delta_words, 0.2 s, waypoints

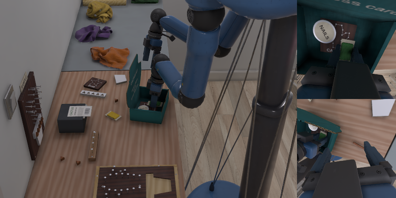R -5 1015 1742, -19 96 -22, -37 14 92, 94. L 15 1144 1590, -13 99 3, 21 0 98, 34. Base. Camera 1173, -1 58 82, 100 1 0

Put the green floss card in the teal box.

R right 0 L right 0 open 14 B500500500
